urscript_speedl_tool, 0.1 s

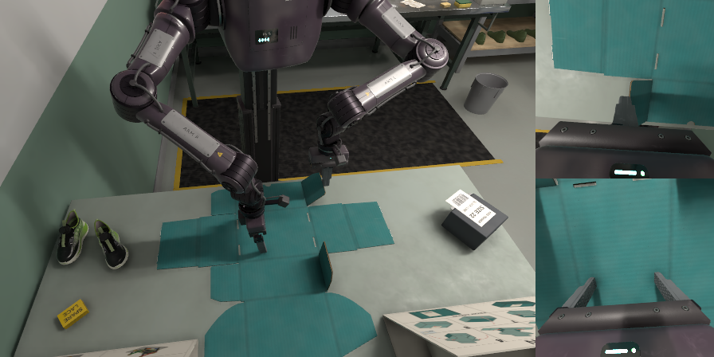R -26 823 508, 15 99 2, 11 0 -99, 105. L 179 769 661, 3 99 -17, -99 1 -11, 0. Base. Camera 839, -1 75 66, 100 1 0

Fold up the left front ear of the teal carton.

speedl(in_tool([-0.004, 0.000, 0.000, 0.00, 0.00, 0.00]), a=5) # right
rq_move(12) # right
speedl(in_tool([0.013, 0.148, -0.048, -0.12, 0.00, -0.02]), a=5) # left
rq_move(255) # left
set_base([0.000, 0.000, 0.00])
